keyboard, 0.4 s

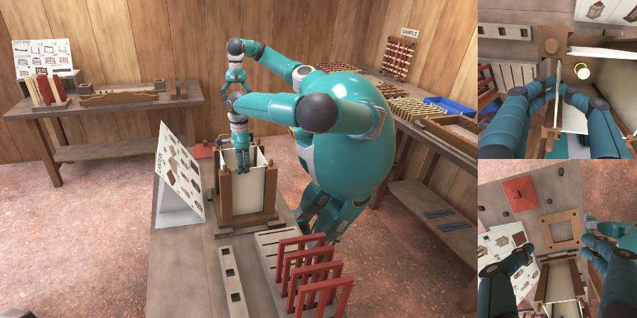R -15 475 1268, 0 100 -1, 100 0 5, 73, tips 0 -46 146, 12 45 146, -12 45 146. L 7 558 828, 4 100 -7, -22 7 97, 0, tips 0 8 144, 12 -7 146, -12 -7 146. Base. Camera 766, 0 53 85, 100 1 0

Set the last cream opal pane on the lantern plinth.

L> r8 thumb 0 27 16 index 0 -23 12 middle 0 -24 13
